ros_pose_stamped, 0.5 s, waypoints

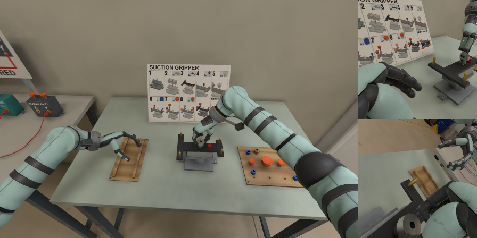R 510 -54 133, 0 1 -100, -26 97 1, 14, tips 13 21 104, 13 57 105, 6 38 53. L 439 188 151, -26 -72 -65, -94 34 0, 55, tips 12 -6 105, 18 -73 106, 3 -73 106. Base. Camera 99 6 628, 73 4 -68, 6 -100 0
right_pose: {position: {x: 0.5103, y: -0.0539, z: 0.1326}, orientation: {x: -0.130, y: 0.991, z: 0.007, w: 0.000}}
right_gripper: {position: 0.0136}
right_thumb: {thumb_x: 0.0129, thumb_y: 0.0209, thumb_z: 0.1041}
right_index: {index_x: 0.0130, index_y: 0.0567, index_z: 0.1053}
right_middle: {middle_x: 0.0056, middle_y: 0.0376, middle_z: 0.0527}
left_pose: {position: {x: 0.4389, y: 0.1877, z: 0.1506}, orientation: {x: 0.523, y: -0.742, z: 0.242, w: 0.343}}
left_gripper: {position: 0.0550}
left_thumb: {thumb_x: 0.0124, thumb_y: -0.0057, thumb_z: 0.1048}
left_index: {index_x: 0.0177, index_y: -0.0733, index_z: 0.1058}
left_middle: {middle_x: 0.0030, middle_y: -0.0733, middle_z: 0.1056}
base: {forward: 0.0000, left: 0.0000, turn_left: 0.000}

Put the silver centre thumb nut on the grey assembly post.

right_pose: {position: {x: 0.5106, y: -0.0532, z: 0.1302}, orientation: {x: -0.074, y: 0.997, z: 0.006, w: 0.000}}
right_gripper: {position: 0.0000}
right_thumb: {thumb_x: 0.0126, thumb_y: 0.0229, thumb_z: 0.1036}
right_index: {index_x: 0.0130, index_y: 0.0546, index_z: 0.1052}
right_middle: {middle_x: 0.0056, middle_y: 0.0377, middle_z: 0.0527}
left_pose: {position: {x: 0.4389, y: 0.1872, z: 0.1508}, orientation: {x: 0.523, y: -0.742, z: 0.242, w: 0.343}}
left_thumb: {thumb_x: 0.0125, thumb_y: -0.0054, thumb_z: 0.1048}
left_index: {index_x: 0.0177, index_y: -0.0734, index_z: 0.1058}
left_middle: {middle_x: 0.0030, middle_y: -0.0735, middle_z: 0.1056}
base: {forward: 0.0002, left: -0.0001, turn_left: 0.001}
